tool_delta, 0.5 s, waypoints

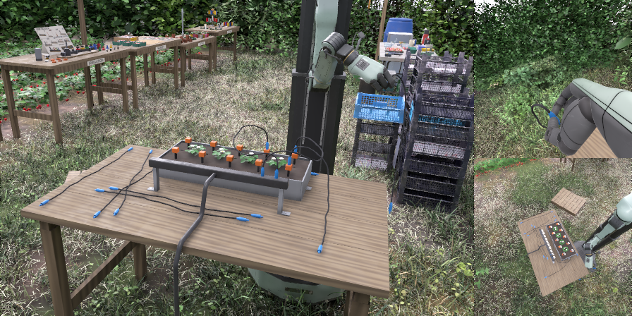R 578 325 1539, 71 67 21, 27 1 -96, 0, tips 22 43 128, 25 66 131, 8 54 76, -14 52 67. Base. Camera 1507, 1 38 93, 100 -3 0

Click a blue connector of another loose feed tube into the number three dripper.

R499499499500500500501t505523487i505477484m500500500r500500501 B481501405
